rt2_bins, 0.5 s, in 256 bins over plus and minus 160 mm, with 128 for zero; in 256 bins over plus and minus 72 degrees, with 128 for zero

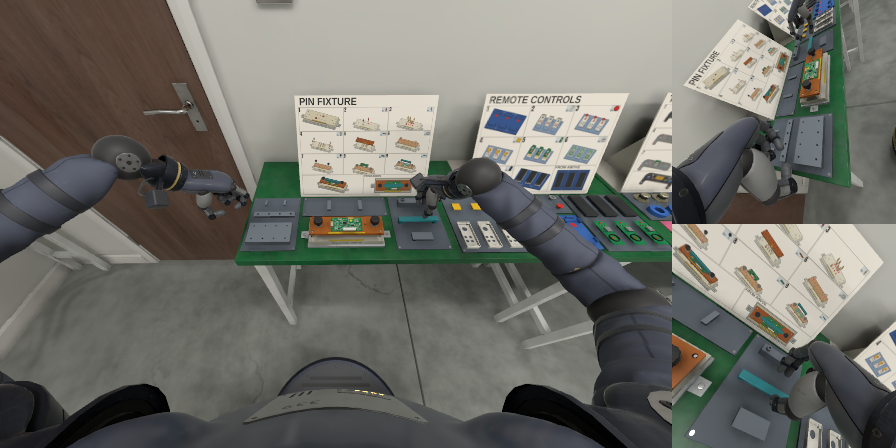R 554 -249 875, -1 1 -100, 100 -1 -1, 34, tips 15 22 125, 24 70 125, 6 72 125, -10 41 66, -21 39 60. L 493 262 925, 0 0 -100, -58 81 -1, 11, tips 18 -28 106, 17 -66 108, 7 -43 74, -10 -40 66, -21 -39 59. Base. Head 0 52. Camera 125 0 1347, 62 0 -79, 0 -100 0

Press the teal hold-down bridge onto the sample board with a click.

0 128 128 115 127 128 129 190 128 133 127 128 125 128 128 124 128 128 128 128 128 128 127 128 128 128 128 128 128 224 128 128 128 128 128 128 128 128 128 128 128 128 128 128 128 128 128 128 128 128
